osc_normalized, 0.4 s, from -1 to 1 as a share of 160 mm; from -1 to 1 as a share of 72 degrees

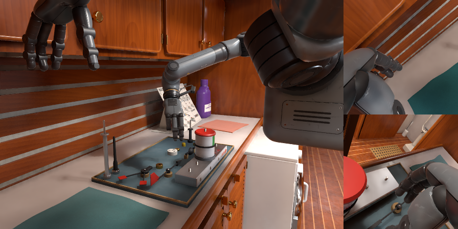R 468 -142 140, -5 -3 -100, -50 87 0, 50, tips 17 13 124, 27 81 125, 6 79 125, -13 40 67. L 429 335 397, 1 0 -100, -100 0 -1, 96, tips 17 13 122, 29 -106 123, 6 -107 125, -18 -107 121. Base. Camera 48 630 390, 49 -85 -20, -87 -50 -1

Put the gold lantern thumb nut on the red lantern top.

[0.306, 0.220, -0.276, 0.017, -0.017, 0.366, 0.09, 0.000, -0.009, 0.000, 0.000, -0.017, -0.003, 0.000, -0.016, 0.000, 0.000, 0.000, 0.000, 0.000, 0.000, 0.000, 0.000, 0.000, 0.000, -1.00, 0.000, 0.000, 0.000, 0.000, 0.000, 0.000, 0.000, 0.000, 0.000, 0.000, 0.000, 0.000, 0.000, 0.000, 0.000]
